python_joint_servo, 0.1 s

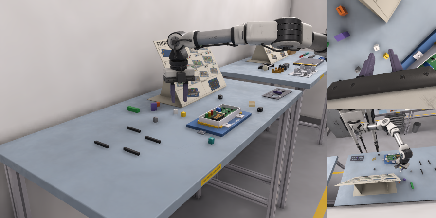R joints -74 105 106 65 68 83 -126, 713 427 63, -2 -2 -100, -67 -74 3, 36. Torso joints 609. Base. Camera 96 1350 416, 57 -75 -34, -80 -60 0
arm.servo_j([-1.285, 1.831, 1.849, 1.140, 1.194, 1.456, -2.192])
arm.gripper.move(0.036)
torso.move(0.609)
base.move(0.000, 0.000, 0.000)

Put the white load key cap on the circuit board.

arm.servo_j([-1.240, 1.805, 1.869, 1.075, 1.202, 1.441, -2.251])
